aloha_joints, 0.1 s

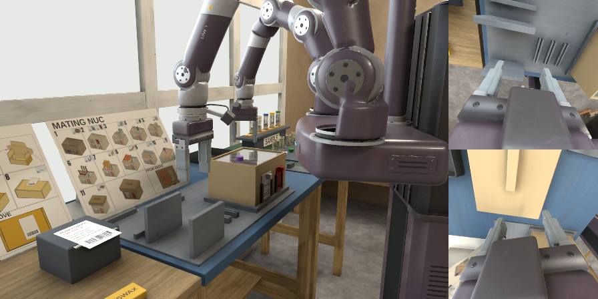R joints 43 27 28 94 0 31 46, 348 -452 135, -1 1 -100, -100 -2 1, 70. L joints -17 12 39 101 1 28 -4, 383 89 156, 0 -1 -100, -35 -94 0, 70. Torso joints 754. Base. Camera 148 841 379, 21 -95 -21, -98 -21 -1
[-0.293, 0.202, 0.679, 1.763, 0.011, 0.494, -0.074, 0.75, 0.742, 0.475, 0.491, 1.642, 0.004, 0.542, 0.810, 0.74, 0.754, 0.000, 0.000, 0.000]

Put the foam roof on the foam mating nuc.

[-0.293, 0.203, 0.678, 1.762, 0.010, 0.495, -0.073, 0.75, 0.804, 0.578, 0.448, 1.518, -0.002, 0.600, 0.910, 0.74, 0.754, 0.000, 0.000, 0.000]
